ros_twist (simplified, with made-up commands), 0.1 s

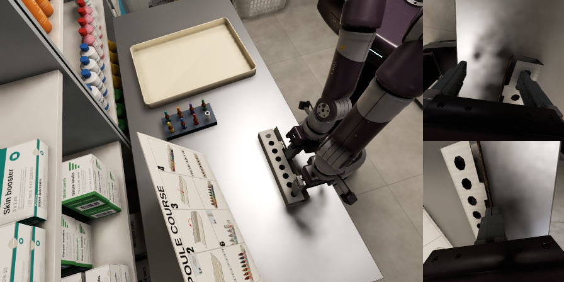R 440 134 44, 32 -7 -95, -92 23 -33, 0. L 449 251 45, 0 0 -100, 97 -23 0, 94. Base. Camera 772 361 794, -16 -46 -87, -87 48 -9

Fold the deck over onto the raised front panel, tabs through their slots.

right_twist: {linear: {x: 0.000, y: 0.000, z: 0.000}, angular: {x: 0.00, y: 0.00, z: 0.00}}
right_gripper: {position: 0.000}
left_twist: {linear: {x: 0.008, y: -0.006, z: -0.005}, angular: {x: 0.00, y: 0.00, z: 0.00}}
left_gripper: {position: 0.094}
cmd_vel: {linear: {x: 0.000, y: 0.000}, angular: {z: 0.00}}
